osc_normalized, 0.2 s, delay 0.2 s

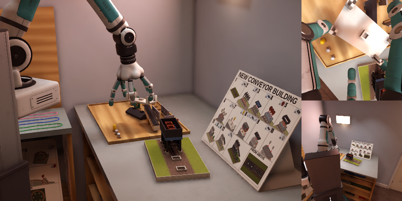R 481 -197 142, 13 -5 -99, -39 -92 -1, 103, tips 0 -64 147, 89 -29 145, 38 55 146, -28 39 145, -89 -29 145. Base. Camera -912 -1141 661, 81 50 -30, 52 -85 -2

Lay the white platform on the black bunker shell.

[-0.209, -0.285, 0.039, -0.003, -0.040, -0.282, -0.12, 0.000, 0.000, 0.000, 0.000, 0.000, 0.000, -0.005, -0.008, -0.001, 0.000, 0.000, 0.000, 0.000, 0.000, 0.000, 0.000, 0.000, 0.000]
